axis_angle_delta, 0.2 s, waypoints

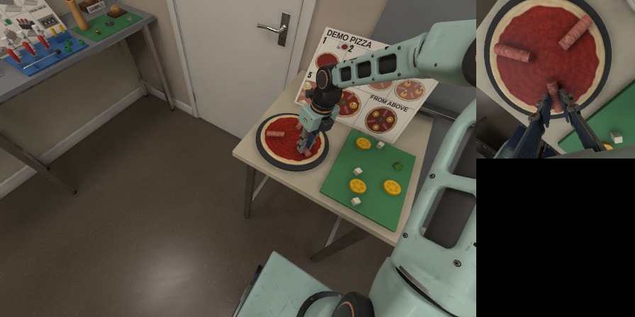R 498 240 54, -1 0 -100, 87 -50 -1, 21. Base. Camera -21 175 673, 46 31 -83, 56 -83 0

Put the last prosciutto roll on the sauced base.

position: 0.0 0.0 -0.5; rotation: 0.04 -0.67 -0.74 0.2; gripper: 1.8
